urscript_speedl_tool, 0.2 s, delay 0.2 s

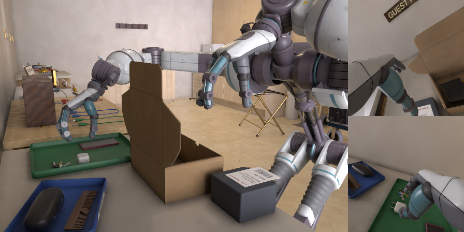R -319 291 955, 13 94 -32, -90 -2 -43, 52, tips 21 22 153, 30 95 155, 6 94 154. L 122 117 658, -12 99 -8, 80 14 59, 119, tips 22 14 152, 30 -130 154, 6 -130 154. Base. Camera 387, 0 23 97, 100 0 0

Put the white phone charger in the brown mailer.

speedl(in_tool([-0.009, 0.012, 0.125, 0.01, 0.00, -0.04]), a=5) # right
rq_move(142) # right
set_thumb([0.000, 0.000, 0.000]) # right
set_index([0.000, 0.000, 0.000]) # right
set_middle([0.000, 0.000, 0.000]) # right
speedl(in_tool([0.000, 0.000, 0.000, 0.00, 0.00, 0.00]), a=5) # left
rq_move(0) # left
set_thumb([0.000, 0.000, 0.000]) # left
set_index([0.000, 0.000, 0.000]) # left
set_middle([0.000, 0.000, 0.000]) # left
set_base([0.000, 0.000, 0.00])
